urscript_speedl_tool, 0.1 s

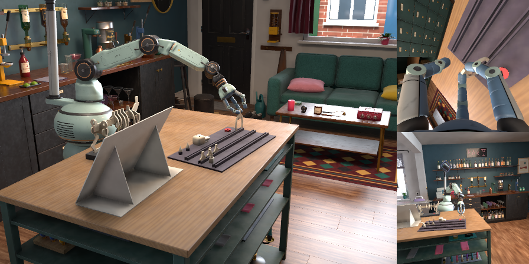R 207 559 1998, 55 74 -39, -61 67 41, 26, tips 0 -36 146, 13 6 146, -12 5 147. Base. Camera 683, 0 32 95, 100 0 0

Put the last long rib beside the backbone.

speedl(in_tool([-0.001, -0.029, -0.030, 0.00, 0.00, 0.00]), a=5)
rq_move(235)
set_thumb([0.000, 0.000, 0.000])
set_index([0.000, 0.000, 0.000])
set_middle([0.000, 0.000, 0.000])
set_base([0.000, 0.000, 0.00])
